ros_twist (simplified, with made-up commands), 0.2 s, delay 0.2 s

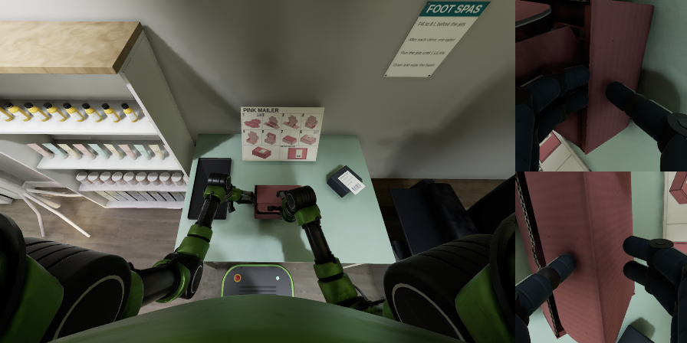R 419 -100 153, 59 17 -79, 80 -2 59, 39, tips 0 -30 146, 12 26 147, -12 26 147. L 453 29 73, -1 -75 -66, 2 66 -75, 13, tips 0 13 144, 12 -18 147, -12 -17 147. Base. Head 0 60. Camera 95 1 976, 50 0 -87, 0 -100 0

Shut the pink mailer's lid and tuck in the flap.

right_twist: {linear: {x: -0.017, y: 0.000, z: -0.055}, angular: {x: -0.01, y: -0.27, z: 0.00}}
right_gripper: {position: 0.036}
right_thumb: {thumb_x: 0.000, thumb_y: 0.006, thumb_z: -0.001}
right_index: {index_x: 0.000, index_y: 0.000, index_z: 0.000}
right_middle: {middle_x: 0.000, middle_y: 0.000, middle_z: 0.000}
left_twist: {linear: {x: 0.000, y: 0.000, z: 0.000}, angular: {x: 0.00, y: 0.00, z: 0.00}}
left_gripper: {position: 0.000}
left_thumb: {thumb_x: 0.000, thumb_y: 0.000, thumb_z: 0.000}
left_index: {index_x: 0.000, index_y: 0.000, index_z: 0.000}
left_middle: {middle_x: 0.000, middle_y: 0.000, middle_z: 0.000}
cmd_vel: {linear: {x: 0.000, y: 0.000}, angular: {z: 0.00}}
head: {pan: 0.00, tilt: 0.00}
